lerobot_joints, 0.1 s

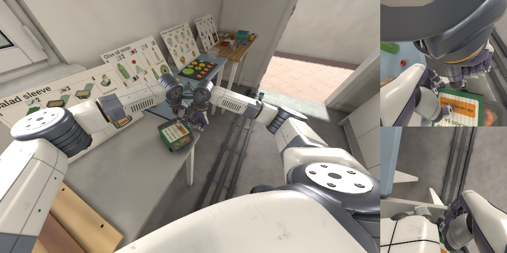R joints 54 49 -56 105 74 -97 126, 497 -189 807, -15 67 -72, 15 -71 -69, 0, tips 21 44 80, 17 48 124, 6 44 74, -10 40 66, -22 39 59. L joints 86 -4 -91 71 76 -74 38, 524 -155 842, -26 21 -94, -73 59 33, 24, tips 15 -19 124, 15 -74 125, 7 -43 74, -10 -40 66, -21 -39 59. Torso joints 597. Base. Camera 120 -30 1305, 60 -26 -76, -40 -92 0
{"right_j1.pos": 53.8, "right_j2.pos": 48.6, "right_j3.pos": -55.6, "right_j4.pos": 105.0, "right_j5.pos": 74.4, "right_j6.pos": -97.1, "right_j7.pos": 125.8, "right_grip.pos": 0, "right_thumb_x.pos": 21.4, "right_thumb_y.pos": 44.3, "right_thumb_z.pos": 80.4, "right_index_x.pos": 17.2, "right_index_y.pos": 48.1, "right_index_z.pos": 124.4, "right_middle_x.pos": 6.1, "right_middle_y.pos": 43.5, "right_middle_z.pos": 74.3, "right_ring_x.pos": -10.0, "right_ring_y.pos": 40.3, "right_ring_z.pos": 66.1, "right_little_x.pos": -22.0, "right_little_y.pos": 38.9, "right_little_z.pos": 59.4, "left_j1.pos": 85.7, "left_j2.pos": -3.9, "left_j3.pos": -90.8, "left_j4.pos": 71.1, "left_j5.pos": 75.7, "left_j6.pos": -73.9, "left_j7.pos": 38.0, "left_grip.pos": 25, "left_thumb_x.pos": 15.0, "left_thumb_y.pos": -19.5, "left_thumb_z.pos": 124.2, "left_index_x.pos": 14.8, "left_index_y.pos": -73.7, "left_index_z.pos": 125.2, "left_middle_x.pos": 6.5, "left_middle_y.pos": -43.3, "left_middle_z.pos": 74.3, "left_ring_x.pos": -9.6, "left_ring_y.pos": -40.3, "left_ring_z.pos": 66.3, "left_little_x.pos": -21.3, "left_little_y.pos": -38.8, "left_little_z.pos": 59.4, "t1.pos": 596.6, "forward.pos": 0.0, "left.pos": 0.0, "turn_left.pos": 0.0}

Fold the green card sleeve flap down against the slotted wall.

{"right_j1.pos": 53.8, "right_j2.pos": 49.2, "right_j3.pos": -55.3, "right_j4.pos": 104.4, "right_j5.pos": 74.7, "right_j6.pos": -97.0, "right_j7.pos": 124.6, "right_grip.pos": 0, "right_thumb_x.pos": 21.4, "right_thumb_y.pos": 43.7, "right_thumb_z.pos": 80.3, "right_index_x.pos": 17.2, "right_index_y.pos": 46.8, "right_index_z.pos": 124.5, "right_middle_x.pos": 6.1, "right_middle_y.pos": 43.6, "right_middle_z.pos": 74.6, "right_ring_x.pos": -10.1, "right_ring_y.pos": 40.5, "right_ring_z.pos": 66.5, "right_little_x.pos": -21.9, "right_little_y.pos": 38.9, "right_little_z.pos": 59.3, "left_j1.pos": 85.3, "left_j2.pos": -3.6, "left_j3.pos": -91.3, "left_j4.pos": 71.6, "left_j5.pos": 74.8, "left_j6.pos": -73.1, "left_j7.pos": 38.8, "left_grip.pos": 9, "left_thumb_x.pos": 20.8, "left_thumb_y.pos": -30.2, "left_thumb_z.pos": 122.5, "left_index_x.pos": 14.9, "left_index_y.pos": -70.7, "left_index_z.pos": 124.6, "left_middle_x.pos": 6.5, "left_middle_y.pos": -43.3, "left_middle_z.pos": 74.4, "left_ring_x.pos": -9.6, "left_ring_y.pos": -40.4, "left_ring_z.pos": 66.5, "left_little_x.pos": -21.1, "left_little_y.pos": -38.8, "left_little_z.pos": 59.3, "t1.pos": 596.2, "forward.pos": 0.0, "left.pos": 0.0, "turn_left.pos": 0.0}
